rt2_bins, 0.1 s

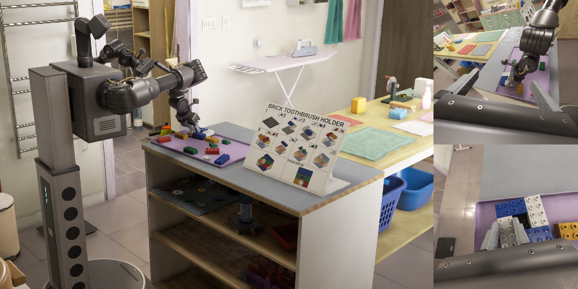R 617 43 33, 57 17 -81, 29 -96 0, 30. L 502 166 292, 49 -75 -44, -85 -32 -42, 110. Base. Camera -842 -2090 870, 56 75 -33, 80 -60 0

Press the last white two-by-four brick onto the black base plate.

0 128 128 130 128 128 128 255 128 128 128 128 128 128 0 128 128 128
